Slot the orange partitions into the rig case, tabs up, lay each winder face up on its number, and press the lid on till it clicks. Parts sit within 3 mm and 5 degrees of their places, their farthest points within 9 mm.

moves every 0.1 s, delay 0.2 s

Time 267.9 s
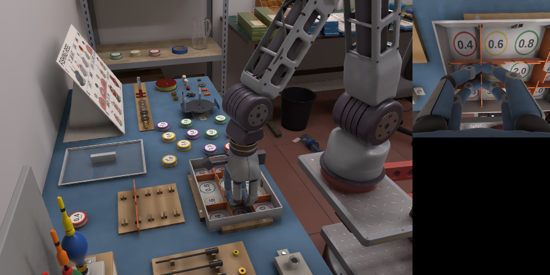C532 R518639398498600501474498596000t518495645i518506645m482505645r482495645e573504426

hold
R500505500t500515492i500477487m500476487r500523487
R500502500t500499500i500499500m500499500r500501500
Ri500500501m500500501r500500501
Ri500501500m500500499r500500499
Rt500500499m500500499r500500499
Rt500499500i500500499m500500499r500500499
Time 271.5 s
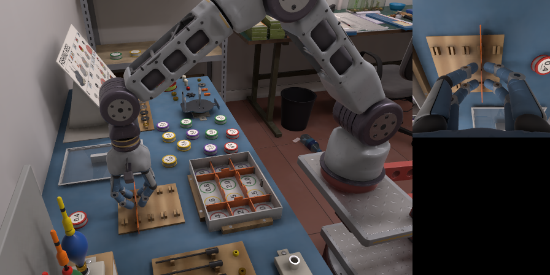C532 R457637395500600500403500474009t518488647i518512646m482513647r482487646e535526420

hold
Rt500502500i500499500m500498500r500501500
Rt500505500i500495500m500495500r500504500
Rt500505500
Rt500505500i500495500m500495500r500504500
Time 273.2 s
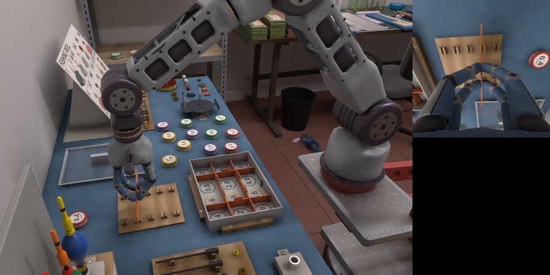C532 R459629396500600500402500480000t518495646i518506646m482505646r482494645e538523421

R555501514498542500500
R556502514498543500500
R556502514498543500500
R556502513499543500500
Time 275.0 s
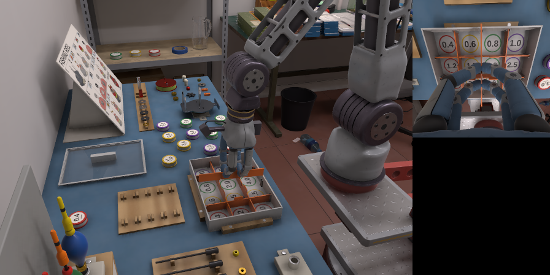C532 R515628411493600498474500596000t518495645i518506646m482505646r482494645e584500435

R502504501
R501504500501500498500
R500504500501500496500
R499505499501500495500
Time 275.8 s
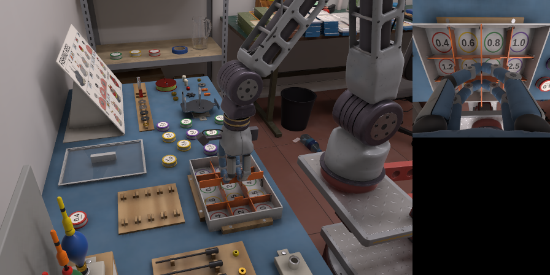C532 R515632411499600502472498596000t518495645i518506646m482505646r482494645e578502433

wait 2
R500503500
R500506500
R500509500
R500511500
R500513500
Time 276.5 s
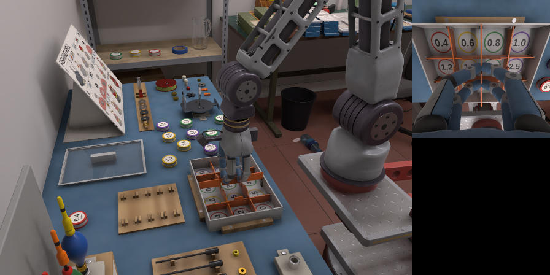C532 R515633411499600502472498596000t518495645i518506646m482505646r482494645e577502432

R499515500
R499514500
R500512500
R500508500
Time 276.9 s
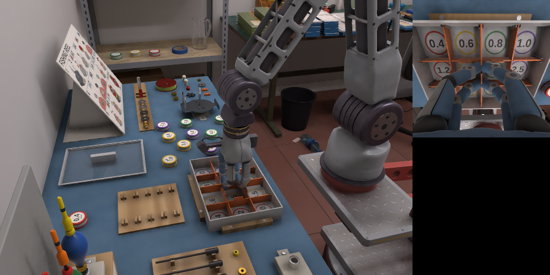C532 R515638411498600502472498596000t518495645i518506646m482505646r482494645e574503431

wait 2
R500505500t500516491i500476486m500476486r500523487
R500502500t500499500i500499500m500499500r500501500
Ri500500501m500501500r500500501
Ri500501500r500500499
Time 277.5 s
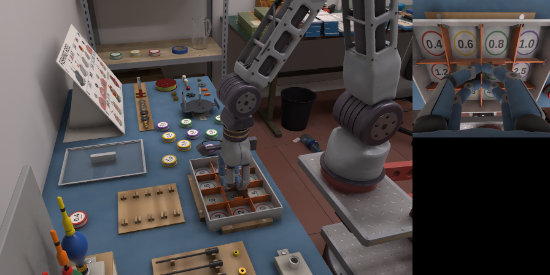C532 R515639411498600502472498596000t518495645i518507646m482506646r482494645e572503431

Rt500500499r500500499
Rt500499500i500500499m500500499r500500499
Rt500497500i500502499m500502500r500497500
Rt500497500
Ri500502499m500502500r500497500
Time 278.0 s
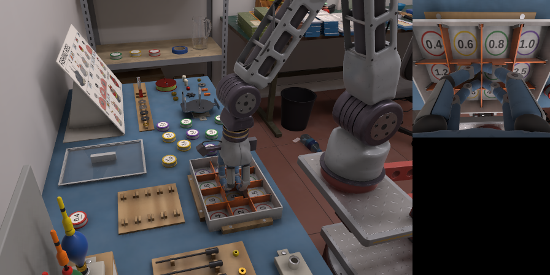C532 R515639411499600502472498596000t518493645i518509646m482508646r482492645e572503431

R500498500i500501500
R500490500t500501500r500498500
R499481502t500498500i500502501m500503500r500496501
R496478513499501499500t500493501i500506501m500507501r500492501
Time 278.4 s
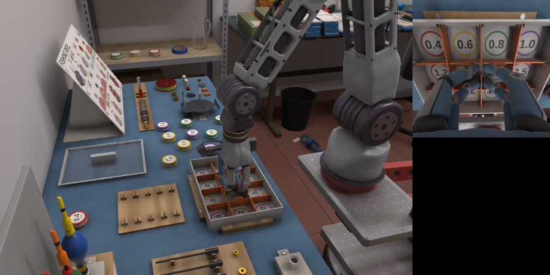C532 R515639411499600502472498596005t518490645i518511645m482510646r482490645e572503431

R492480526498501498500t500489501i500510501m500511501r500490501
R488489539t500489501i500511501m500510501r500490501
R486498547m500507500
R485504551m500504500
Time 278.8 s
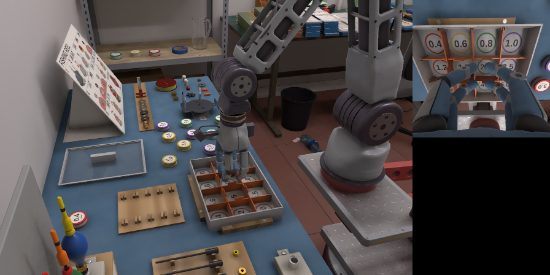C532 R513631417500600500473500596015t518484646i518515646m482516646r482483646e578502435

R484504551
R484503551
R486503549501501500500
R488503540
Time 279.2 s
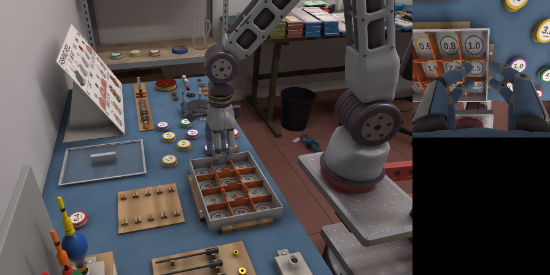C532 R506631438500600499473501596030t518477647i518523647m482523647r482477646e574502441

R491503528
R495501514
R499500504
R500500500
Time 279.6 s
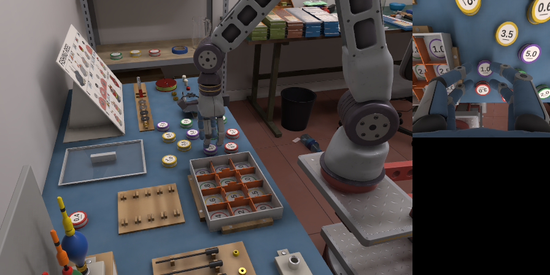C532 R500632455500600500474500597030t518477647i518523647m482523647r482477646e568504446

hold
hold
hold
hold
R502508500
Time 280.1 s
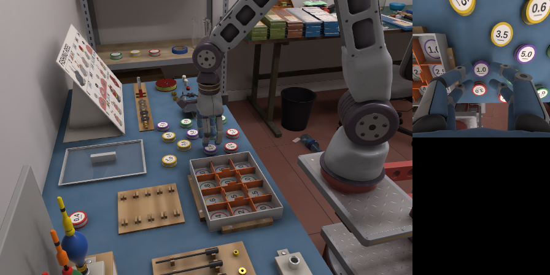C532 R500632456500600500474500596030t518477647i518523647m482523647r482477646e568504446

R503515501500499501500
R502516501
R501513500
hold
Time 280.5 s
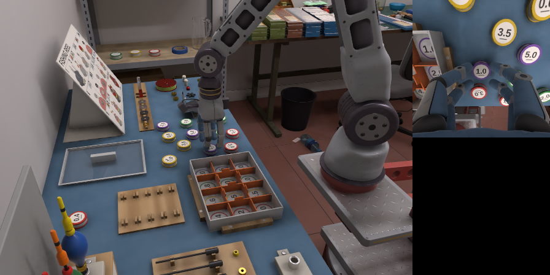C532 R501636457500600500473500596030t518477647i518523647m482523647r482477646e566505447

R500502500
R500500500
Rt500504500i500496500m500496500r500503500
Rt500505500i500494500m500495500r500504500
Rt500505500m500495500r500505500
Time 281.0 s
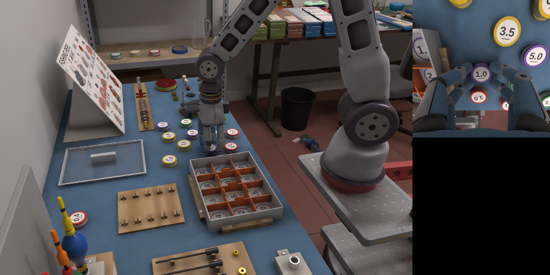C532 R501639457499600500473500596030t518477647i518523647m482523647r482477646e564506447

Rt500505500i500494500m500495500r500505500
Rt500500499i500499499m500495500r500505500
Rm500499500r500502500
Rt500504499i500493498m500494498r500504499
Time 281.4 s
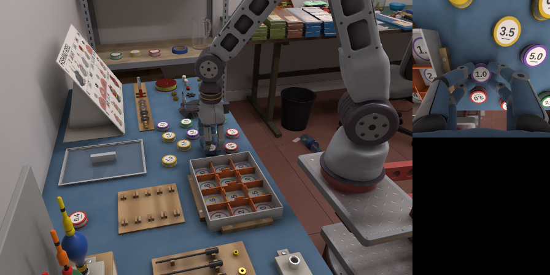C532 R501639456499600500473500596022t518481647i518519647m482519647r482481647e564506447

Rt500505499i500493498r500504498
hold
hold
hold
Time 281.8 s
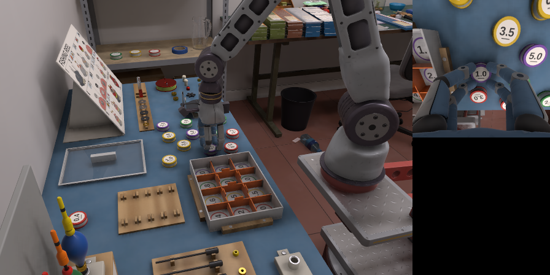C532 R501639457499600500473500596016t519484646i518517646m482516646r482483646e564506447

R500493500
R500484499
R498474494
R497470486
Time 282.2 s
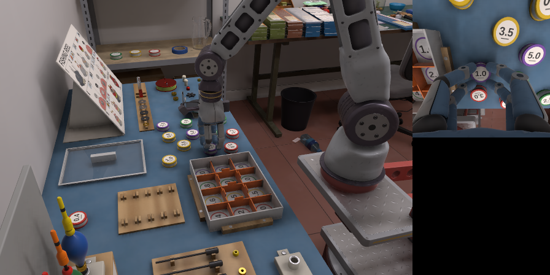C532 R501637456499600500473500596016t519484646i518516646m482516646r482482646e565505447

R494480471
R491494459
R490501454500501499500
R491501456
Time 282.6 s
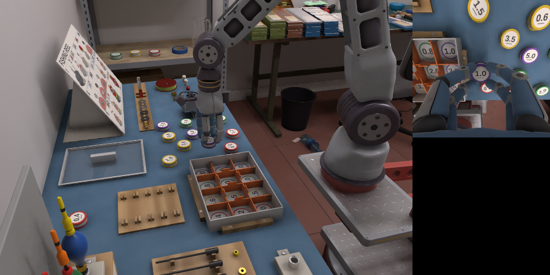C532 R499627447499600500473499596016t519484646i518516646m482516646r482482646e572503444

R493501464
R495501475
R498501487
hold
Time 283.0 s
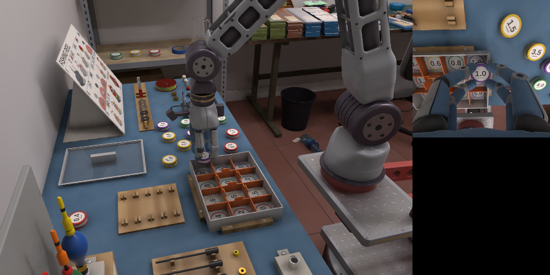C532 R496628430500600501474499596016t519484646i518516646m482516646r482482646e568504438

hold
R500500500499500500500
hold
hold
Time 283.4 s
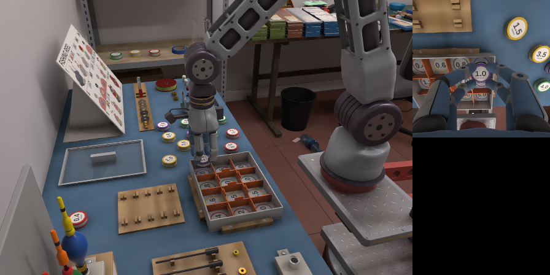C532 R496628428500600500474500596016t519484646i518516646m482516646r482482646e568504437

hold
R500508499506500500500
R500516498511500500500
R499517498509499500500
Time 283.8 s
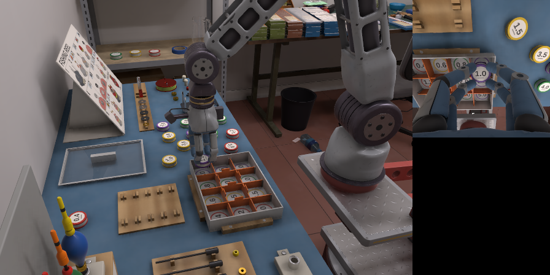C532 R496628428500600501474499597016t519484646i518516646m482516646r482482646e568504437

R500512499505499500500
R500510500
R500509500501500500500
hold
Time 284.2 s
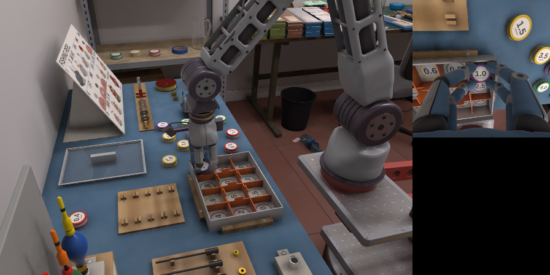C532 R496634428500599512473488596016t519484646i518516646m482516646r482482646e563506434

hold
R500500500t500501500i500497499m500499499r500503499
Rt500499500i500501500m500501500r500501500
Rt500497500i500502500m500503500r500499500
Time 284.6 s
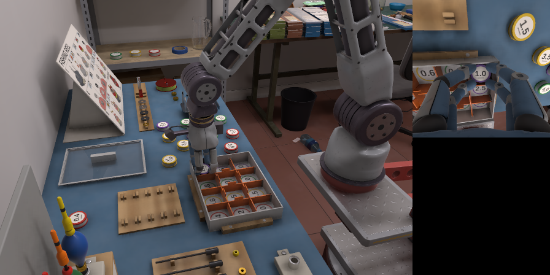C532 R496636428500599513473488595016t519484646i518516646m482515646r482482646e561507433

Rt500497501i500503501m500503501
hold
Ri500503501
R500500500
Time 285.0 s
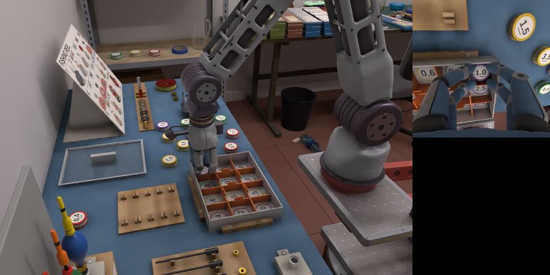C532 R496636428500599513473488596018t519483646i518517646m482518647r482481646e561507433

R500496500t500498500i500503500m500501500
R500491501499500500500t500496500i500504500m500502500r500499500
R499485505493500500500t500495500i500506500m500505500r500496500
R498483512488501500500i500504500
R496489528491502501500i500502500
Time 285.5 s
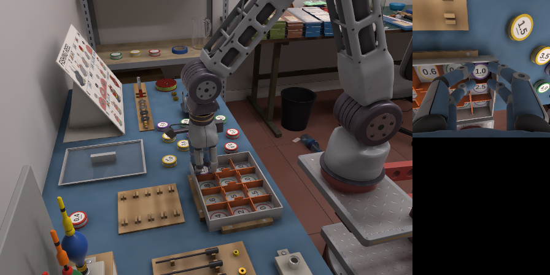C532 R496634428500599512473488596023t519481647i518520647m482519647r482481646e563506434

R493498542496503500500
R492502549499503500500
R491503550500503500500
R492503550501503500500
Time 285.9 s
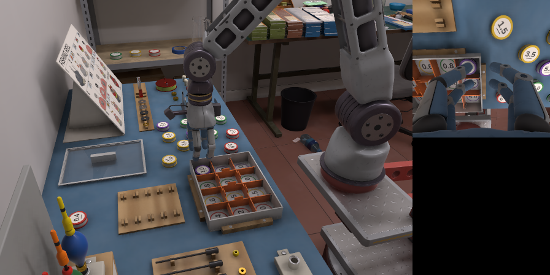C532 R494630439500600500476500597030t519477647i518523647m482523647r482477646e565505440

R492503550501503500500
R492502549501503500500
R492502547501503500500
R494502538
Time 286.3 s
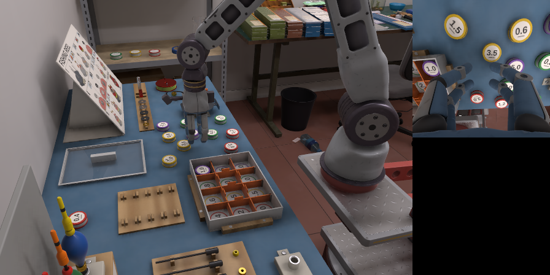C532 R489631460500600500480500598030t519477647i518523647m482523647r482477646e561507448

R495501527500502500500
R497501513
R499501504501500500500
R500500500
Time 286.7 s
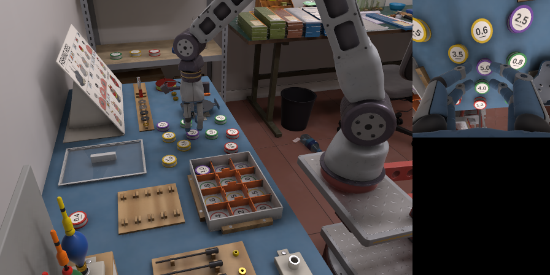C532 R486632477500600500484500599030t519477647i518523647m482523647r482477646e557510455

hold
hold
hold
hold
R500508500500499500500
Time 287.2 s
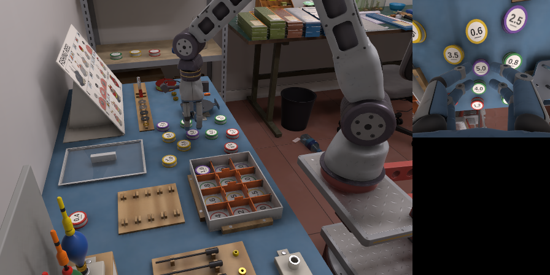C532 R486632478500600500484500599030t519477647i518523647m482523647r482477646e556510456

R501516500499498500500
R501517500
R500513500
R500508499
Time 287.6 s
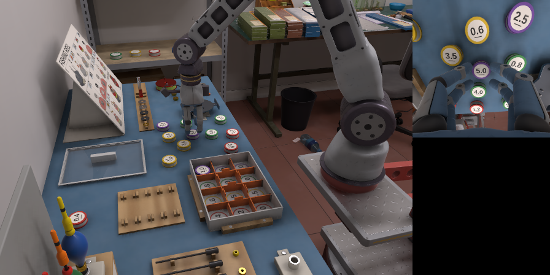C532 R486636478500600500482500598030t519477647i518523647m482523647r482477646e555511456

hold
R500500500
Rt500502500i500498500m500498500r500501500
Rt500505500i500495500m500495500r500504500
Rt500505500i500495500
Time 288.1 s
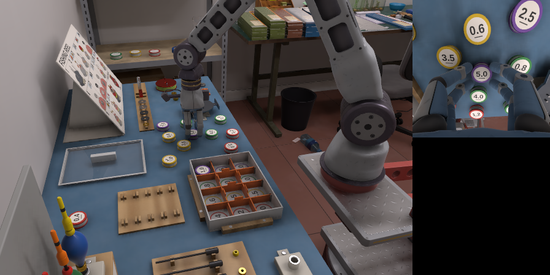C532 R486639478500600500482500598030t519477647i518523647m482523647r482477646e553512457

Rt500505500i500495500m500494500r500504500
Rt500505500i500495500m500494500r500504500
Rt500501500i500495500m500497500r500504500
R500500500i500500499m500500499r500504500
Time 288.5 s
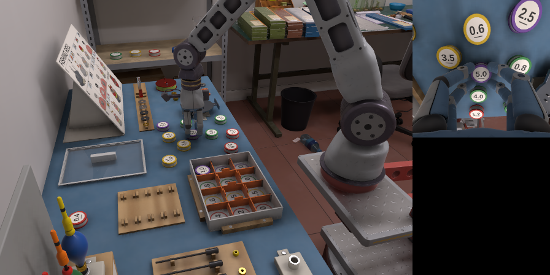C532 R486639478500600500482500598021t519482647i518519647m482518647r482481646e553512457

Ri500501499r500505500
Rt500503499i500496499m500495499r500502499
Rt500505498i500493498m500492498r500505498
hold
hold
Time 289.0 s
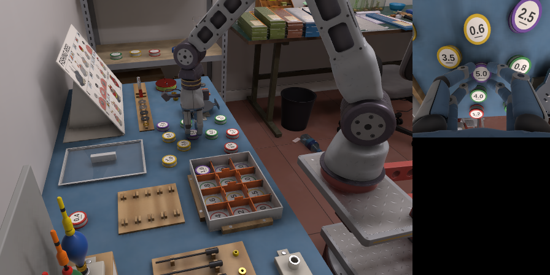C532 R486639478500600500482500598019t519483647i518518646m482517646r482484647e553512457

R500491500
R501481499
R506473492
R513473484500499500500
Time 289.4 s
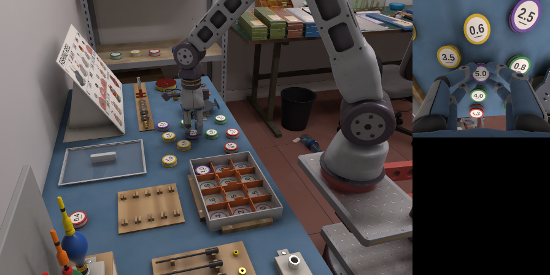C532 R486638478500600500482500598016t519485646i518517646m482516647r482483647e553512457

R523481473500498500500
R530494464500498500500
R533500459500498500500
R533501459500498500500
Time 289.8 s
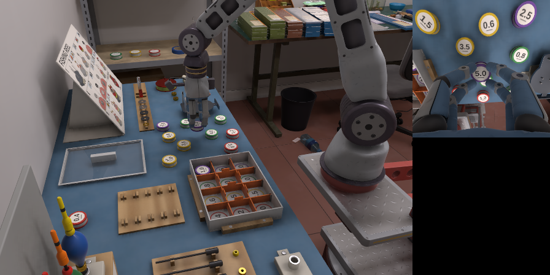C532 R492627471500600500480500598016t519485646i518517646m482515647r482483647e564506452

R533501459500498500500
R534501460500498499500
R533501460499498499500
R531501462499498500500
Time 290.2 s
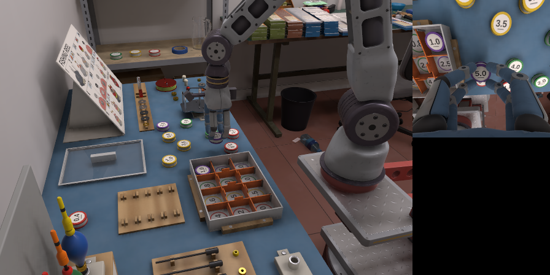C532 R507627454499600501477499597016t519485646i518517646m482515647r482483647e577501445

R526500469499498500500
R518500478
R509500488
hold
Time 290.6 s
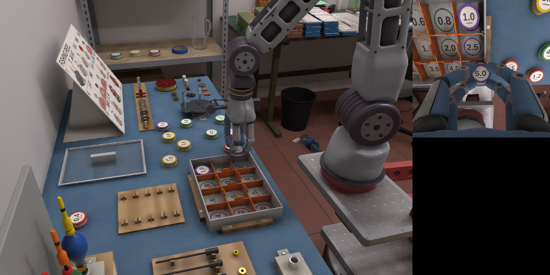C532 R521628438499600500474499597016t519485646i518517646m482515647r482483647e589499441

hold
hold
R500500500
hold
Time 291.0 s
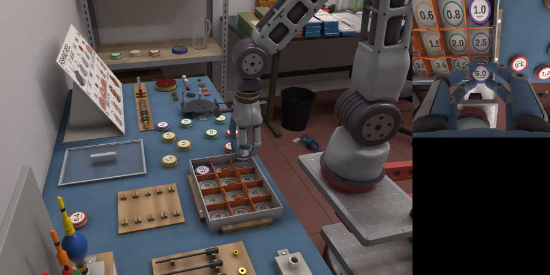C532 R523628435500600500474500597016t519485646i518517646m482515647r482483647e591499441

hold
R501509499507500501500
R501517498513500502500
R500516498510499502500
R500512499505499502500
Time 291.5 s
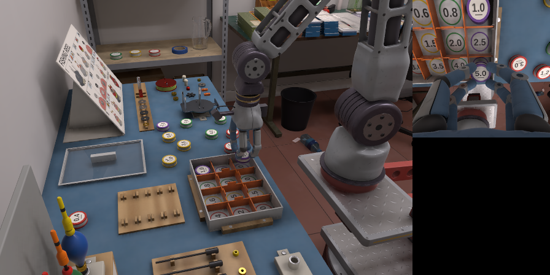C532 R523630435499600506474493596016t519485646i518517646m482515647r482483647e590499440

R500510500502500501500
R500509500
hold
hold
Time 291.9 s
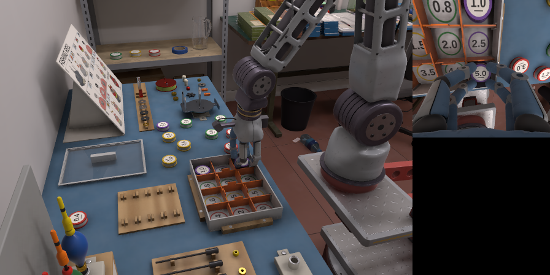C532 R523636435496599514474486595016t519485646i518517646m482515647r482483647e585500438

Rt499501500i500496499m500497499r500504499
Rt499499500i500499499m500500499r500501499
Rt500497501i500502500m500503500r500499500
Rt500497500
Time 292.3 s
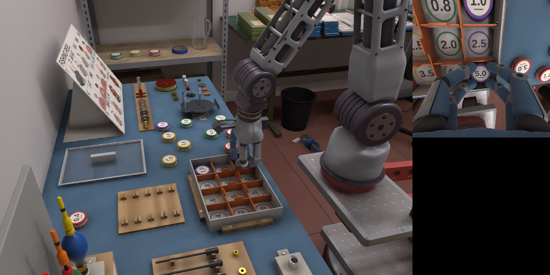C532 R523636435496599514474486596016t519485646i518516646m482515647r482483647e583500438

Ri500503500r500499500
R500501500m500502500r500498500
Rm500503500
Ri500503501
Rm500503501
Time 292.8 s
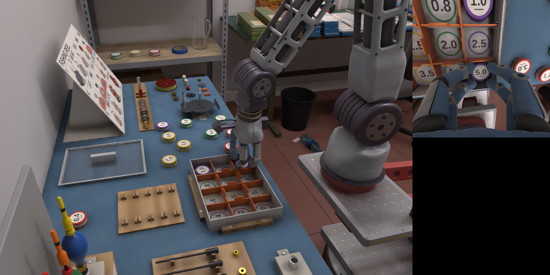C532 R523636435496599514474486596020t519481646i518518646m482517646r482482646e583500438

hold
R500499500r500497501
R500494500i500503502m500503502
R499489501499500500500t500498500i500505501m500506501r500495500
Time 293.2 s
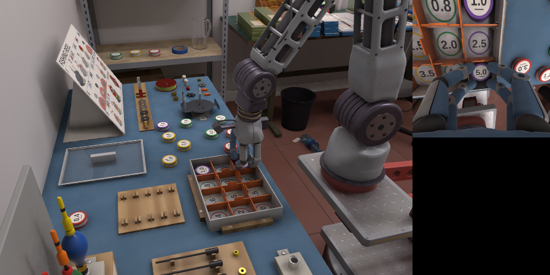C532 R523636435496599514474486596020t519481646i518518646m482518646r482482646e583500438

R492486507493501498500t500496500i500504500r500496500
R481486513487502496500m500503499
R467492522490503498500i500501499m500501499r500499500
R456499529496504500500
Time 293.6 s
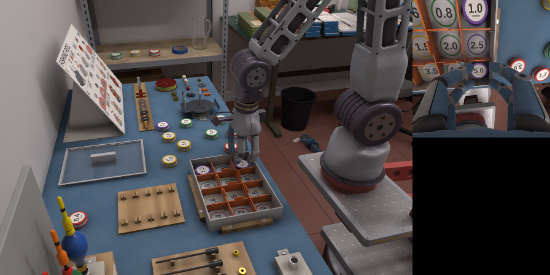C532 R521632437499600507475493596028t519479646i518523647m482523647r482477647e586500439

R451503532499505500500
R451503533500506500500
R451503533501505500500
R453503531501505500500
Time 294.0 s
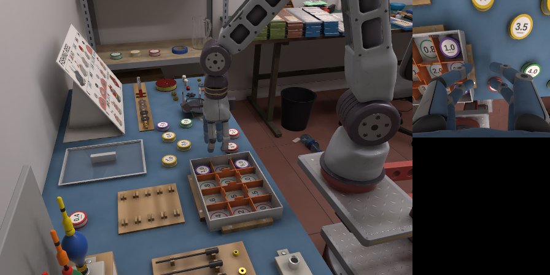C532 R502631448500600500481500598029t519477646i518523646m482523646r482477647e573503443

R461503525501504500500
R471501519500503501500
R485500510
hold
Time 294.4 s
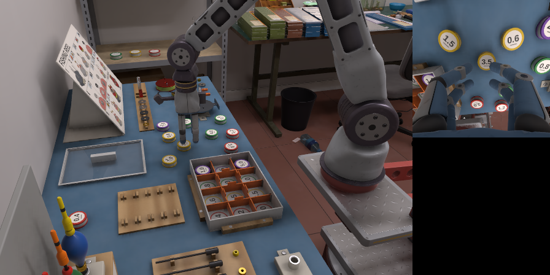C532 R483632460501600500488500599029t519477646i518523646m482523646r482477647e556509448

R500500500
hold
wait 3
R500508500
R499516501501499500500
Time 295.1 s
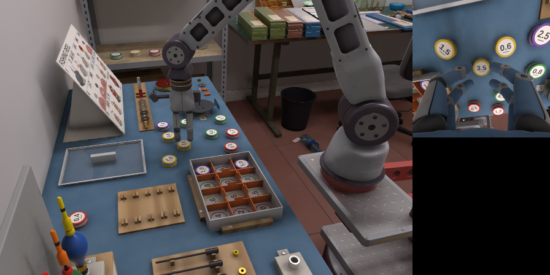C532 R480632462500600500488500599029t519477646i518523646m482523646r482477647e554511449

R499518501
R500513500
R501507500
hold
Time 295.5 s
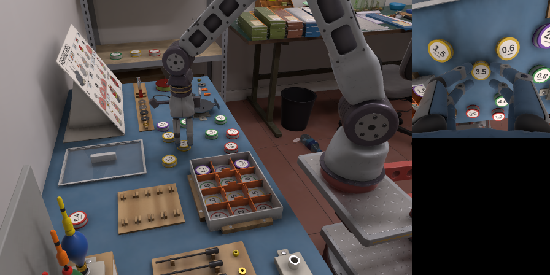C532 R480637462500600501488499599029t519477646i518523646m482523646r482477647e550512450

R500500500
Rt500501500i500499500m500499500r500502500
Rt500504500i500496500m500495500r500505500
Rr500505500
Rt500504500i500496500m500495500r500505500
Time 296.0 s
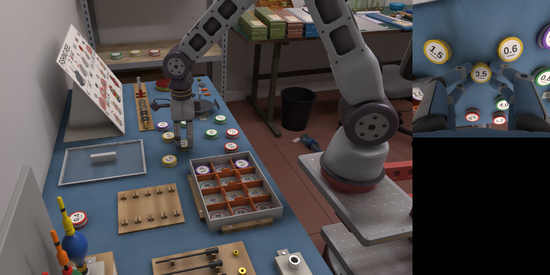C532 R480639462500600501488499599029t519478646i518523646m482523646r482478647e550513450

Rt500504500i500496500m500495500r500505500
Rt500504500i500496500m500495500r500505500
Rt500499500i500501500m500495500r500501500
Ri500501500m500494500
